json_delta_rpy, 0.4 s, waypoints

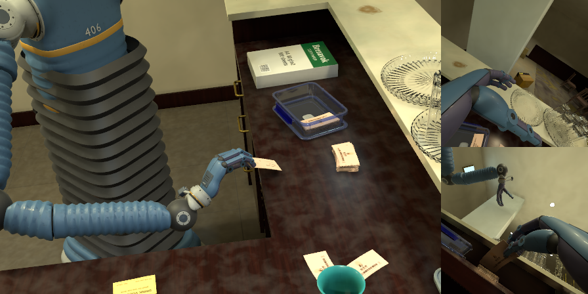R 663 24 827, 30 94 -19, 6 18 98, 0, tips 15 35 144, 23 49 142, 6 48 142, -11 48 137. L 670 363 1257, 92 -18 -34, -14 -98 13, 116, tips 15 27 139, 23 -111 142, 6 -111 142, -11 -111 137. Camera 1545 -929 1755, -60 58 -55, 74 66 -11

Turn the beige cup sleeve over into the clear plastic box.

{"right": {"position": {"x": -2.1, "y": 28.3, "z": 59.3}, "rotation": {"roll": -12.5, "pitch": 22.5, "yaw": -7.3}, "thumb": {"thumb_x": 1.2, "thumb_y": 12.5, "thumb_z": -0.6}, "index": {"index_x": -2.3, "index_y": -8.9, "index_z": -4.0}, "middle": {"middle_x": -0.2, "middle_y": -3.5, "middle_z": -1.7}, "ring": {"ring_x": 0.4, "ring_y": -1.2, "ring_z": -0.9}}, "left": {"position": {"x": -0.7, "y": 0.2, "z": -0.1}, "rotation": {"roll": 0.1, "pitch": -0.1, "yaw": 0.0}}}
